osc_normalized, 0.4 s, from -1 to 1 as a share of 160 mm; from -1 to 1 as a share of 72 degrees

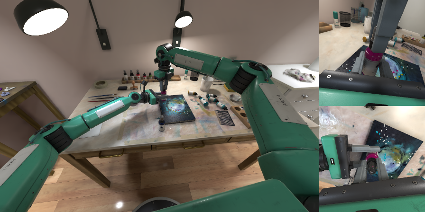R 696 -156 144, 0 0 -100, 48 -88 0, 22. L 698 -165 92, 27 -95 -17, -96 -28 2, 32. Base. Camera 139 -17 497, 74 -15 -66, -20 -98 0

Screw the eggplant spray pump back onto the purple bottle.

[-0.002, 0.000, -0.007, 0.000, 0.000, 0.000, 1.00, 0.000, 0.000, 0.000, 0.000, 0.000, 0.000, 0.59, 0.000, 0.000, 0.000]
